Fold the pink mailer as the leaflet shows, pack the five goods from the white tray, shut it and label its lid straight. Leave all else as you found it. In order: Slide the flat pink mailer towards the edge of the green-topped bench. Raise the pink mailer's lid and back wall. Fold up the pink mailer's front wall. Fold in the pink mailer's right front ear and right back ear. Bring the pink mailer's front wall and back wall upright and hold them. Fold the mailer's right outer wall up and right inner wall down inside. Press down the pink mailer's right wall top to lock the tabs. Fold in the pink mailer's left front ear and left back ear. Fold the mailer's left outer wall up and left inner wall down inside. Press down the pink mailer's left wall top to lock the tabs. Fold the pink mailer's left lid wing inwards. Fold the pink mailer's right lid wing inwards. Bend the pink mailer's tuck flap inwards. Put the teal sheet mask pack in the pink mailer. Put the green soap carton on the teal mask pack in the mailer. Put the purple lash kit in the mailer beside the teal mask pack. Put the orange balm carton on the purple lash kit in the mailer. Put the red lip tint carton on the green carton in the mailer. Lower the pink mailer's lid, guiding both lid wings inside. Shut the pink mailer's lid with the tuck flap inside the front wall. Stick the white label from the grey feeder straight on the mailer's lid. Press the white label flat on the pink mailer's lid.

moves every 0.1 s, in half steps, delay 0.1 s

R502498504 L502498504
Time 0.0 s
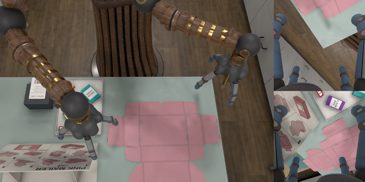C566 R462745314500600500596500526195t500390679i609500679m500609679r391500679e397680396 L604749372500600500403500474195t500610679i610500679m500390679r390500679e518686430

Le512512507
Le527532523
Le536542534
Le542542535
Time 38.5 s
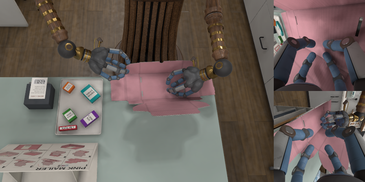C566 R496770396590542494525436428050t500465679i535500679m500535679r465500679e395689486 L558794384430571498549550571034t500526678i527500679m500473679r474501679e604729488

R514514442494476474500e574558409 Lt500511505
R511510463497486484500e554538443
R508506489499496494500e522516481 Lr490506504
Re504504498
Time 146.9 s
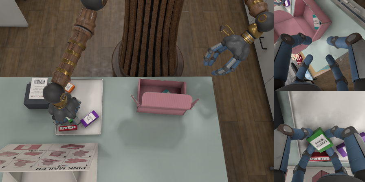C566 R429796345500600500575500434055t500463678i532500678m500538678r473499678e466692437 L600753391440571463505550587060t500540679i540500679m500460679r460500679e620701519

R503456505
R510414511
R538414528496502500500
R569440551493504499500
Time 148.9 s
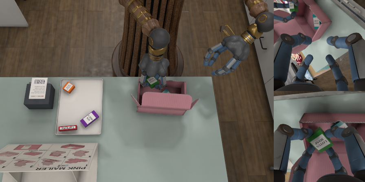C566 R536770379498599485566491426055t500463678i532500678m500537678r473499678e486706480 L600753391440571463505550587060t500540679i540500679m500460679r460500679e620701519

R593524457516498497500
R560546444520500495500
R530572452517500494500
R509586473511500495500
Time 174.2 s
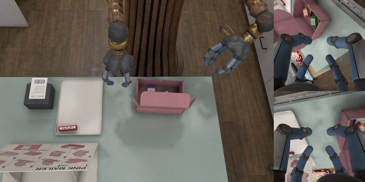C566 R487769382499598478558483420058t500461679i539500679m500539679r461500679e481706501 L600753391440571463505550587060t500540679i540500679m500460679r460500679e620701519

R416502418506556495500t500504500i496500500m500496500r504500500
R418500413508560494500t500501500i499500500m500499500r500501500
R417498411510562493500t500503499i494500498m500494498r506500498
R419498410510562493500t500501500i499500500m500498500r502500500
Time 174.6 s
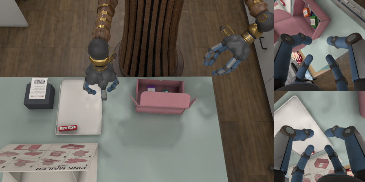C566 R468770365496599485519486403048t500467679i534500679m500535679r465500679e480706480 L600753391440571463505550587060t500540679i540500679m500460679r460500679e620701519

R420500412508560494500t500503499i496500499m500496499r504500499
R420500412506560495500t500507498i491500497m500491497r509500497
R418498413506560495500t500499501i501500501m500500501r500500501
R420502419505556493500
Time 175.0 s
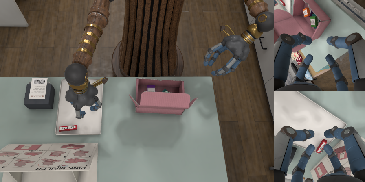C566 R448771343497600495466495406037t500472677i527500677m500528677r471500677e473697444 L600753391440571463505550587060t500540679i540500679m500460679r460500679e620701519

R425512428505550493500i506500502m500505502
R429536454503532496500
R435556480500514500500
R459544498
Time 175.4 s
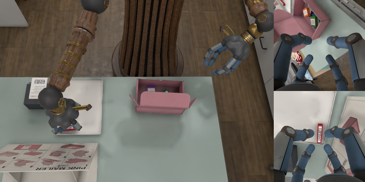C566 R433775330501600501440501420045t500467679i532500679m500532679r468500679e467686427 L600753391440571463505550587060t500540679i540500679m500460679r460500679e620701519

R486514503
hold
hold
hold
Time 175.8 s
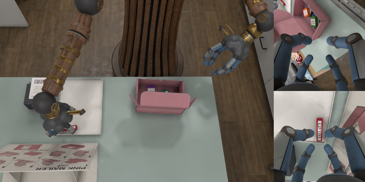C566 R428780329501600500438501421045t500467679i533500679m500532679r468500679e464684424 L600753391440571463505550587060t500540679i540500679m500460679r460500679e620701520

hold
hold
R501500502
R503498501
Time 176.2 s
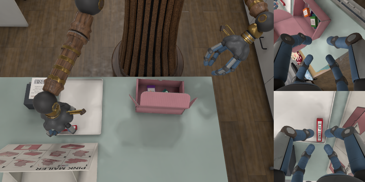C566 R428781329500600500439500421045t500467679i533500679m500532679r468500679e464684424 L600753391440571463505550587060t500540679i540500679m500460679r460500679e620701519

hold
hold
hold
R501530502500504500500
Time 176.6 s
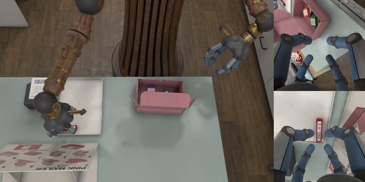C566 R428781329500600500439500421045t500467679i533500679m500532679r468500679e464684424 L600753391440571463505550587060t500540679i540500679m500460679r460500679e620701520

R501560502
R501564502
R501548502498502501500
R502524504
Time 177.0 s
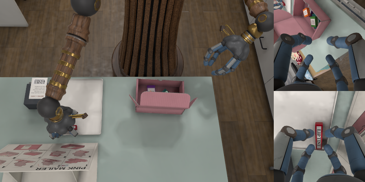C566 R428792329500600501437501422045t500467679i533500679m500532679r468500679e461679419 L600753391440571463505550587060t500540679i540500679m500460679r460500679e620701519

hold
R503500505
Rt500504500i498500500m500499501r503500500
Rt500506500i495500500m500497501r505500500
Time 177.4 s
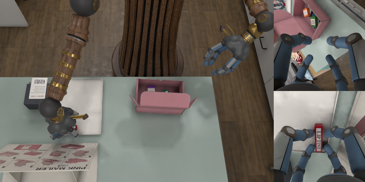C566 R428794329500600499437499423045t500467679i533500679m500532678r468500679e460678418 L600753391440571463505550587060t500540679i540500679m500460679r460500679e620701520

Rr505500500
Rt500506499i495500500m500496500r505500500
Rt500506500i495500500m500495500r505500500
Ri495500500m500496500r505500500
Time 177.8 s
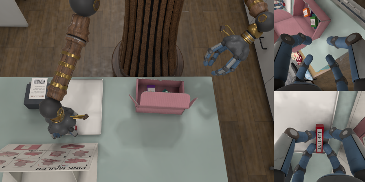C566 R428795329500600500437500423034t500474679i528500679m500528678r473500679e461678418 L600753391440571463505550587060t500540679i540500679m500460679r460500679e620701519

Rt500499500i500499500m500501500r503500500
Rt500505497i493499496m500494497r507500496
Rt500509494i486499492m500487493r513500492
Rt500513493i481500490m500482491r517500490
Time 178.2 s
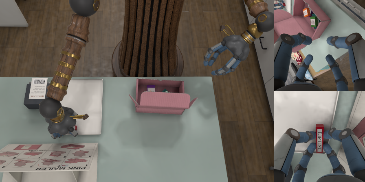C566 R429795329500600500437500423031t500476679i526500679m500527678r476500679e460678418 L600753391440571463505550587060t500540679i540500679m500460679r460500679e620701520

Ri483499491m499484492r514502492
Ri484496492m497487494r512505494
Ri485493493m495489495r510507496
Ri485492493
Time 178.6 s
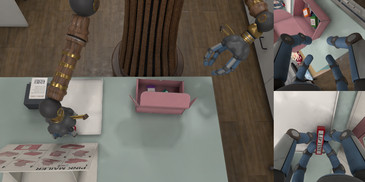C566 R429795329500600500437500423022t500479677i523504677m503522676r480496676e460678418 L600753391440571463505550587060t500540679i540500679m500460679r460500679e620701520

Ri485491492r510507495
hold
hold
R500496504i485490492m494490494r509508495
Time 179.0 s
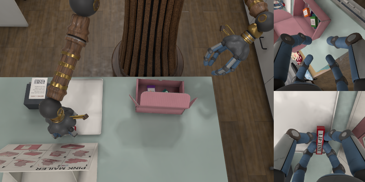C566 R429795329500600500437500423022t500479677i523504677m503521676r481497676e460678418 L600753391440571463505550587060t500540679i540500679m500460679r460500679e620701520

R501494506
Rt501509496i485489492m494490495r508508496
hold
R501498502t501509496i485488492r508509496
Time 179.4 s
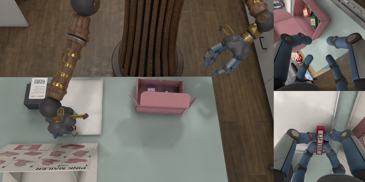C566 R429794329500600500437500423022t500479677i523503677m502521676r481498676e461679419 L600753391440571463505550587060t500540679i540500679m500460679r460500679e620701520

hold
R501480502
R503448505500498500500t501509495m492489494r509510495
R507428510500496500500
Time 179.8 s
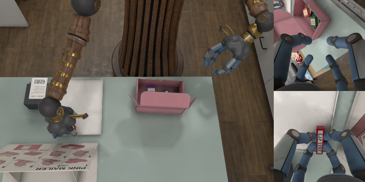C566 R429791329500600500437500423023t500479678i524503677m503522677r480497677e461680419 L600753391440571463505550587060t500540679i540500679m500460679r460500679e620701520

R523434524499486503500
R541450543497472504500t501509495m491489494r509511495
R560466560495460504500t501509495m490488494
R572478572495452507500t501509495
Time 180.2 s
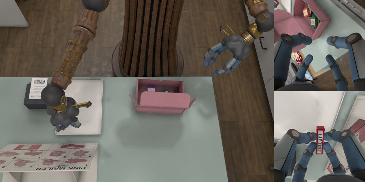C566 R435778335498600497449497414023t500479677i524503677m503522677r480498677e468690433 L600753391440571463505550587060t500540679i540500679m500460679r460500679e620701520

R581486581495446507500t501509495
R586486585494442505500t502509495m489488494r510511495
R589486588492440506500t502509495m489488493
R589486588493440508500t502509495
